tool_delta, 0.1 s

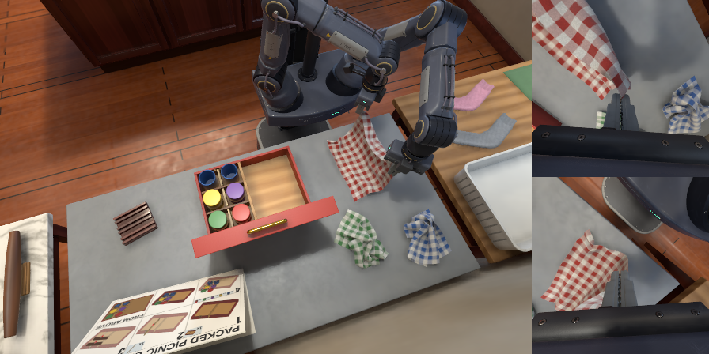R 313 775 567, 0 100 0, 46 0 89, 2. L 386 776 334, -2 100 -2, 88 1 -47, 2. Base. Camera 1730, -2 93 38, 100 2 0

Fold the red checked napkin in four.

R492509511500500500498 L509509511499502500498 B500500500
